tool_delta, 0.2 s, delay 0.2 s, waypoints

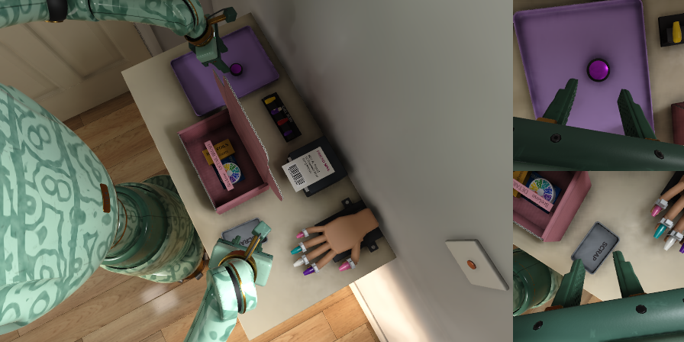R -22 733 -4, 10 94 32, 95 1 -30, 37. L -93 820 497, 34 94 4, 12 0 -99, 52. Base. Camera 897, 0 98 21, 100 0 0

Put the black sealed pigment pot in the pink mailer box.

R500499500 L503499503501501499500 B500501500
